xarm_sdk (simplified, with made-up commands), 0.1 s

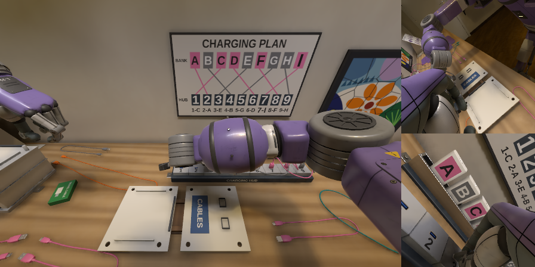R 582 -38 64, 11 -44 -89, 99 -5 15, 0, tips 14 38 125, 16 56 127, 6 45 63, -10 43 56. L 459 340 253, 0 0 -100, 15 99 0, 15, tips 17 -26 106, 17 -68 108, 6 -43 74, -10 -40 66. Base. Head 0 33. Camera 200 0 441, 84 0 -54, 0 -100 0
right.set_servo_cartesian([582.3, -38.2, 64.0, 170.7, 25.4, 82.8])
right.set_gripper_position(0)
right.move_thumb(13.8, 38.2, 124.7)
right.move_index(15.9, 55.6, 126.5)
right.move_middle(6.2, 45.4, 63.1)
right.move_ring(-10.0, 42.7, 55.7)
left.set_servo_cartesian([458.7, 340.2, 252.6, 180.0, -0.1, 171.1])
left.set_gripper_position(132)
left.move_thumb(16.8, -25.7, 106.2)
left.move_index(17.3, -67.8, 107.5)
left.move_middle(6.2, -43.4, 74.3)
left.move_ring(-9.9, -40.1, 65.7)
base.move(0.0, 0.0, 0.0)
head.move(-0.1, 32.7)

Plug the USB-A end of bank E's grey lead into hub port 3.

right.set_servo_cartesian([582.5, -38.1, 62.5, 169.8, 25.3, 82.2])
right.move_thumb(17.3, 59.2, 117.2)
right.move_index(19.9, 34.1, 117.5)
right.move_middle(6.1, 44.6, 63.6)
right.move_ring(-10.0, 42.4, 56.1)
left.set_servo_cartesian([458.7, 340.3, 252.6, 180.0, -0.1, 171.1])
left.move_thumb(16.8, -25.8, 106.1)
left.move_index(17.5, -67.6, 107.5)
left.move_middle(6.2, -43.4, 73.8)
left.move_ring(-9.9, -39.9, 65.6)
